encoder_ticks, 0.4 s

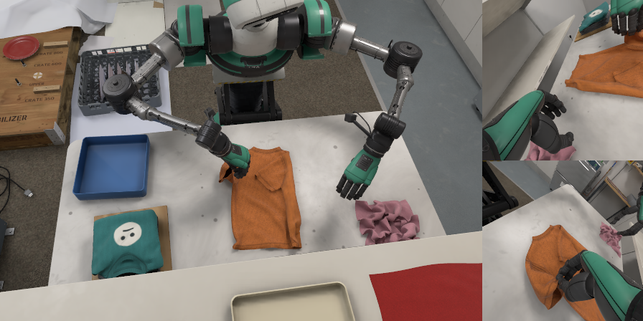R joints 97 49 -76 106 102 -77 -39, 492 -103 86, 1 -18 -98, -6 98 -18, 0, tips 15 50 120, 22 56 125, 4 56 124, -13 53 122, -28 55 109. L joints 102 62 -78 96 96 -62 -12, 609 229 129, 0 0 -100, -72 69 0, 40, tips 15 -19 124, 21 -74 125, 4 -74 126, -12 -75 122, -28 -77 109. Torso joints 123. Base. Camera 1097 -156 1093, -53 7 -85, 10 99 2
3149,2607,1188,3257,3205,1173,1609,0,15,50,120,22,56,125,4,56,124,-13,53,122,-28,55,109,3213,2756,1164,3139,3136,1345,1915,40,15,-19,124,21,-74,125,4,-74,126,-12,-75,122,-28,-77,109,123,0,0,2048

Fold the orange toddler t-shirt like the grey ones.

3179,2519,1157,3236,3129,1158,1759,0,19,67,110,20,40,118,5,51,121,-13,53,122,-28,55,109,3212,2756,1163,3139,3136,1345,1914,40,15,-19,124,21,-75,125,4,-75,125,-12,-75,122,-28,-76,109,123,0,0,2048
